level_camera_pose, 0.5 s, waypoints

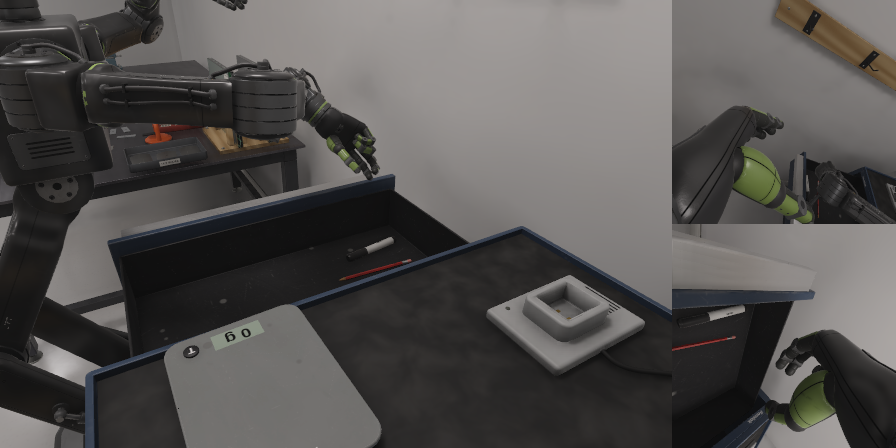R 51 350 805, 48 46 -75, 60 46 66, 40, tips 15 19 124, 24 75 125, 6 75 125, -10 40 66, -21 39 59. L -249 30 1054, 60 48 -63, -65 -17 -74, 96, tips 15 12 123, 21 -106 124, 4 -106 125, -13 -107 122, -28 -104 102. Camera 553, -1 51 86, 100 1 0
R513587451548546425560546566040t500500500i500500500m500500500r500500500l500500500 L438507514560548437435483426096t500500500i500500500m500500500r500500500l500500500

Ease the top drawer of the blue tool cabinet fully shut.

R492585482551531420533579551046t500497500i500503500m500503500
